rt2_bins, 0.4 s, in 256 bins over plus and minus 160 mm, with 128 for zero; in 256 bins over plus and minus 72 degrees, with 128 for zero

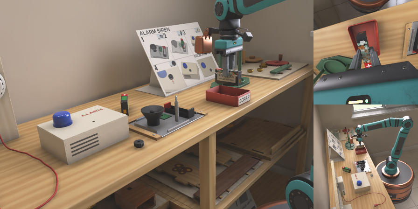R 396 -240 110, 0 0 -100, 26 97 0, 24. Camera 84 771 358, 50 -80 -33, -86 -51 -6

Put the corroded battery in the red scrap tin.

0 128 129 90 128 128 127 255
